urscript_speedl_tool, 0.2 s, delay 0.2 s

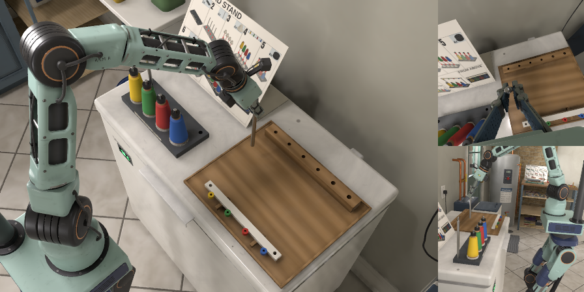R 93 965 800, 34 90 27, 63 -1 -77, 11. Base. Camera 1209, 0 82 58, 100 1 0

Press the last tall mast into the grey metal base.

speedl(in_tool([-0.080, -0.223, -0.029, 0.00, 0.00, 0.00]), a=5)
rq_move(255)
set_base([0.000, 0.000, 0.00])
